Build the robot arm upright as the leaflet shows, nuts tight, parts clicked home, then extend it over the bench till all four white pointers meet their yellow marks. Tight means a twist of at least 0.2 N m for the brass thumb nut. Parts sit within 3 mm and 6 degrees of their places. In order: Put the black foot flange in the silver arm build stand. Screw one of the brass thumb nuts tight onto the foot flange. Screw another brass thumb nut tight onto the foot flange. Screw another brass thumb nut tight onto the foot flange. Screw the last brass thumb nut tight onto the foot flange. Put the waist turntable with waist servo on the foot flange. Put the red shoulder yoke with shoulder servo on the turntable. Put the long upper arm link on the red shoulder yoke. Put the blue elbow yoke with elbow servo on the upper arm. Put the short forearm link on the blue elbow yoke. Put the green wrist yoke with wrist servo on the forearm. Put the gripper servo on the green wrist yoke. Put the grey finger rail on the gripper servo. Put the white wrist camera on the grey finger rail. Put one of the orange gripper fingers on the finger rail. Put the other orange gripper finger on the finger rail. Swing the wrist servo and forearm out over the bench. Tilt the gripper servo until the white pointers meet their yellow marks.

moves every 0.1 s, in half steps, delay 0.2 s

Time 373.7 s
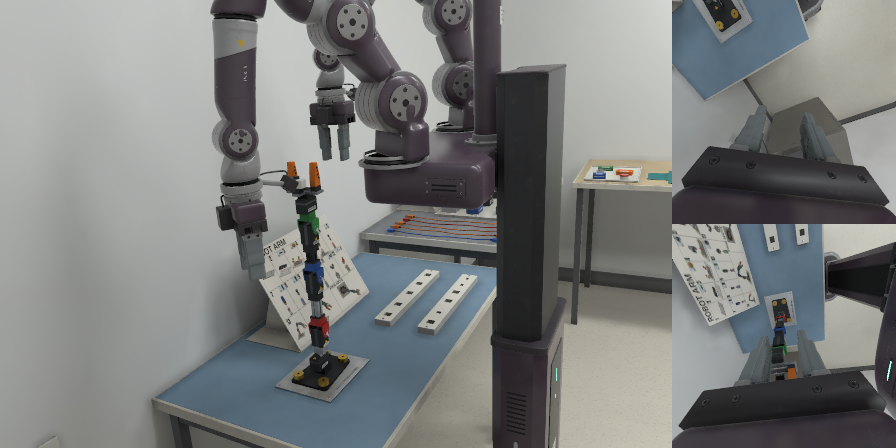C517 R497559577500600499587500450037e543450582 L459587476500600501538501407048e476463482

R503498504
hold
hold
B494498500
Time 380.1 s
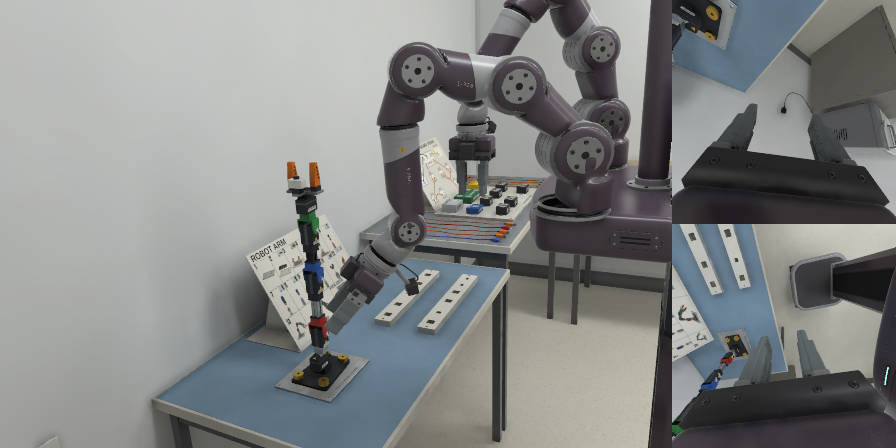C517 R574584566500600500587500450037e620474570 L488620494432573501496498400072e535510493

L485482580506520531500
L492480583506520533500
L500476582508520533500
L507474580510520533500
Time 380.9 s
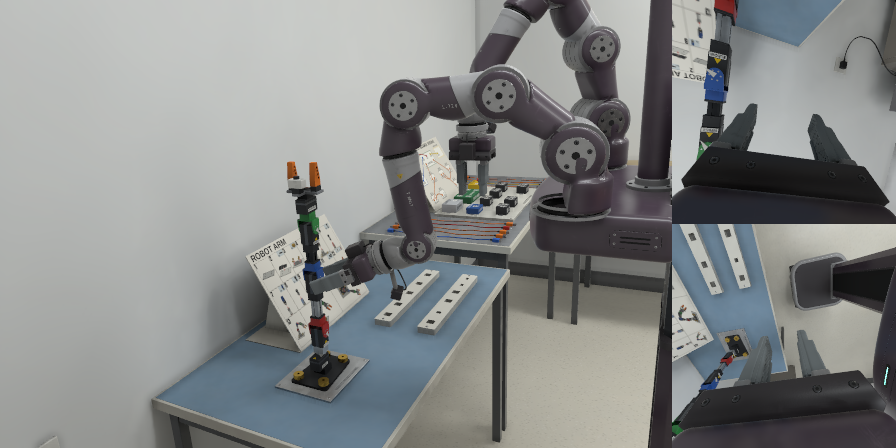C517 R574584566500600500587500450037e620474570 L483613526411537527471499404072e534525512

L539470566514520528500
L540474559513518526500
L533480543510514520500
L523486526509508513500
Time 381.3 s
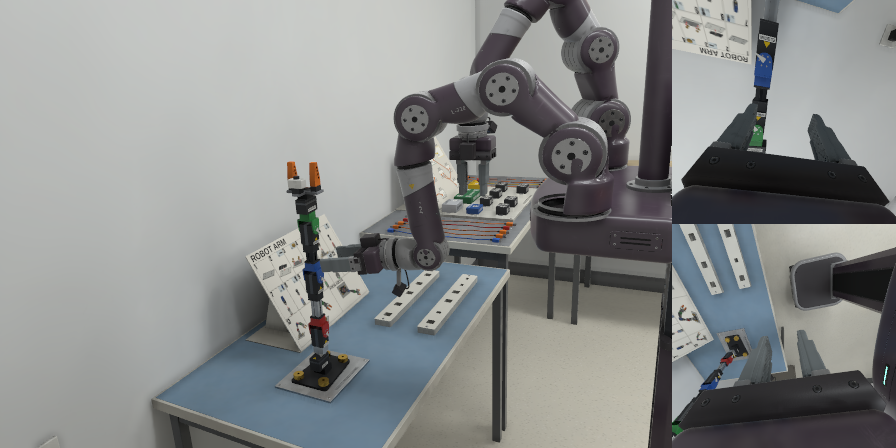C517 R575584566500600500587500450037e620474570 L489607542410515541458500409072e541532519

L515490513505504507500
hold
hold
hold
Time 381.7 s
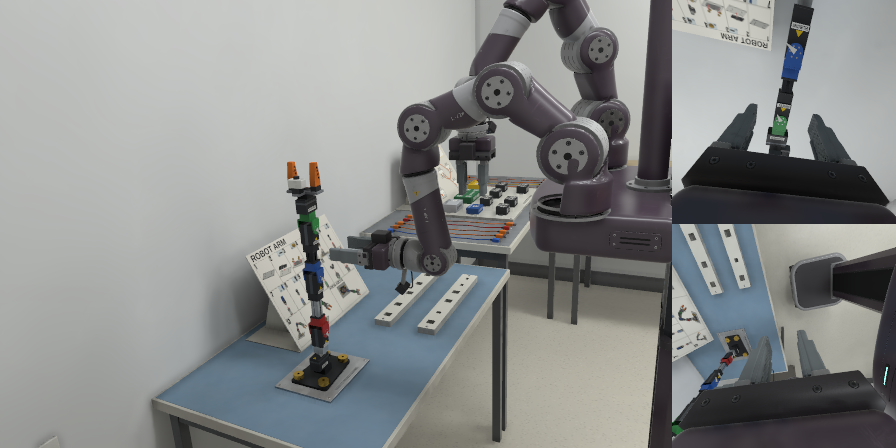C517 R575584566500600500587500450037e620474570 L495604550413501549451500413072e543536523

hold
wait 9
L493496503
L480494510500498500500
L463494519498498500500
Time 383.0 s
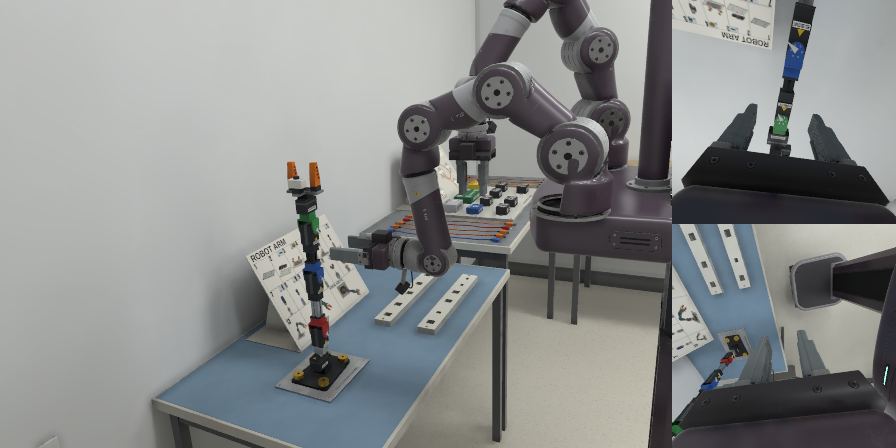C517 R575584566500600500587500450037e620474570 L495604550413500549451500413072e543536523

L450494528498498500500
L443494531
L446496529500498500500
L459498522
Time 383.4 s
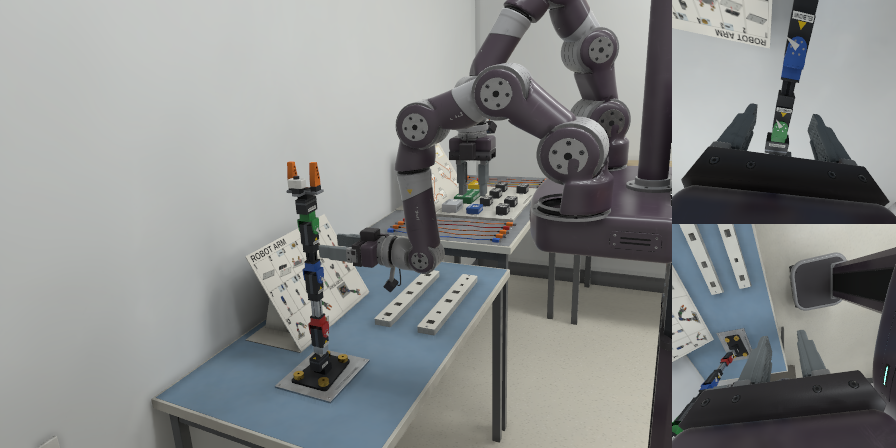C517 R575584566500600500587500450037e620474570 L487603554412500548452500412072e542536524

L474498515
L489498506
hold
hold
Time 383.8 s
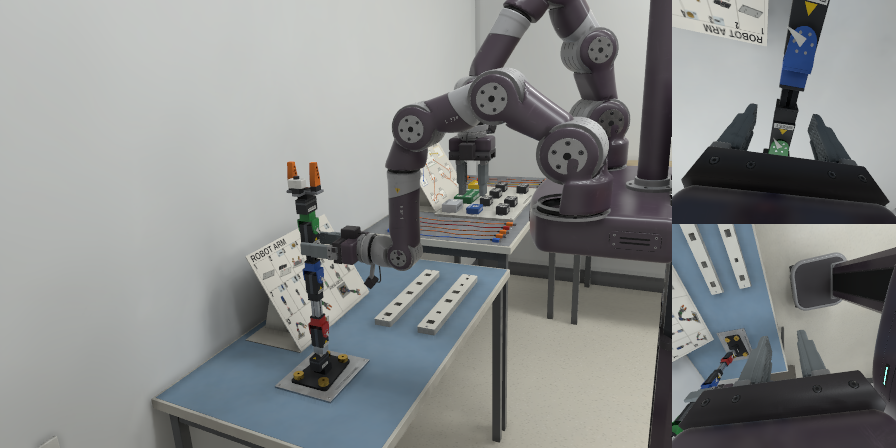C517 R574584566500600500587500450037e620474570 L477603559412499547453500412072e540537525

hold
L502498500500500500460
L502498500500500500460
L502498500500500500460
L502496500500500500470
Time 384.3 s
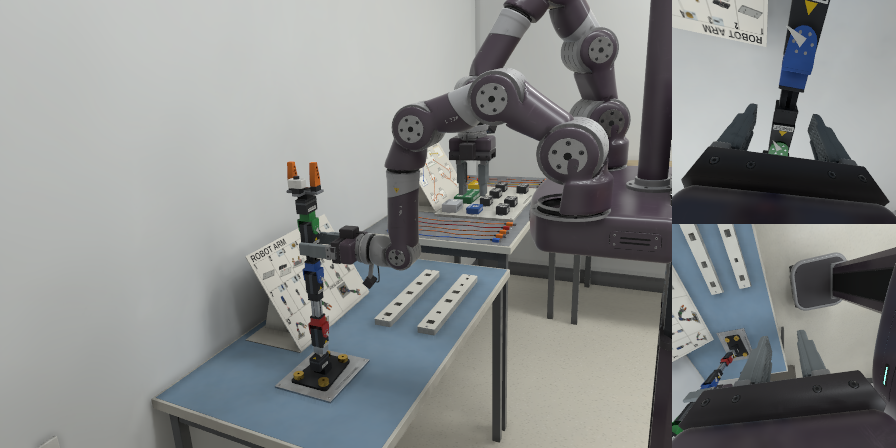C517 R575584566500600500587500450037e620474570 L477603559412500547453500412071e540536525

hold
hold
hold
hold
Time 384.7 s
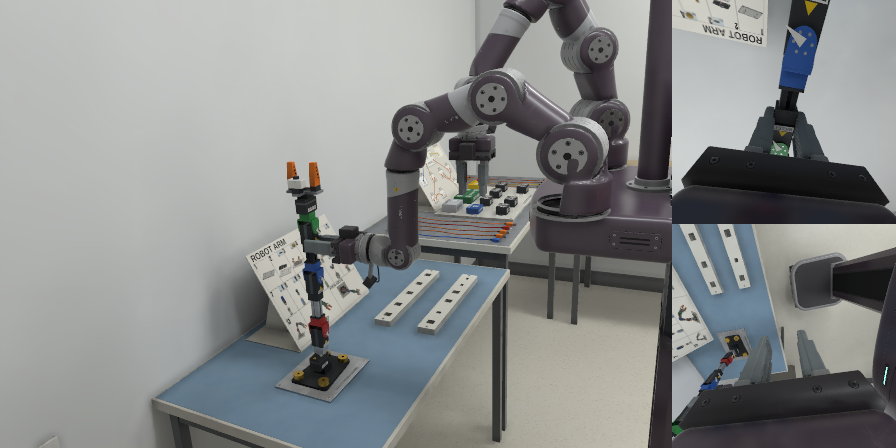C517 R574584566500600500587500450037e620474570 L477603559412500548452500412029e540536525

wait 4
L507496507494500503500
L511496514487500507500
L517498525478500512500
L521500535469500518500
L524502542463500519500
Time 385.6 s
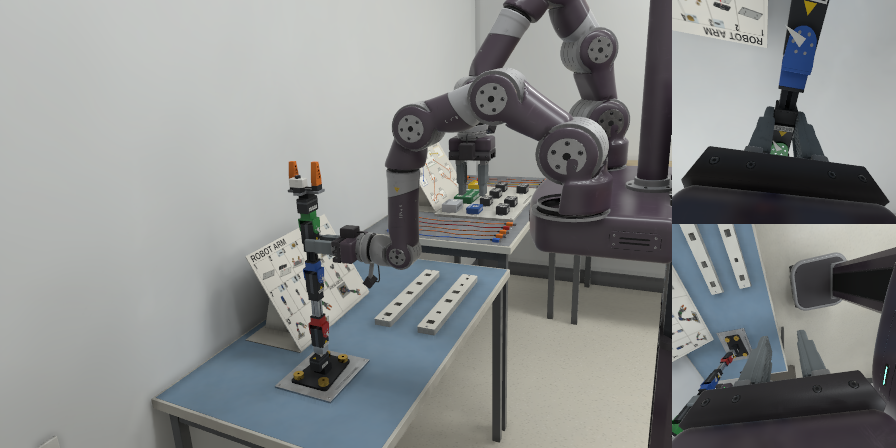C517 R574584566500600500587500450037e620474570 L478603560412500548452497412029e541536526

L524504542463500519500
L524508542463502519500
L524510540463504519500
L527514535463508521500
